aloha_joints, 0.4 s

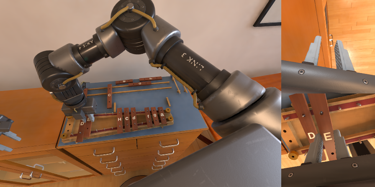R joints 105 -14 -110 87 -67 16 27, 457 79 1036, 0 0 -100, -27 -96 0, 23. L joints 119 48 -126 123 -69 9 -144, 442 343 1066, 0 1 -100, -83 56 1, 28. Torso joints 829. Base. Camera 123 -32 1521, 60 -25 -76, -39 -92 0
[2.076, 0.844, -2.200, 2.139, -1.202, 0.153, -2.514, 0.25, 1.835, -0.236, -1.928, 1.517, -1.164, 0.274, 0.470, 0.21, 0.829, 0.000, 0.000, 0.000]

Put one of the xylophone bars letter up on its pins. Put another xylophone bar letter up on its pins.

[2.076, 0.843, -2.200, 2.138, -1.203, 0.154, -2.513, 0.25, 1.818, -0.245, -1.938, 1.509, -1.158, 0.260, 0.471, 0.00, 0.829, 0.000, 0.000, 0.000]
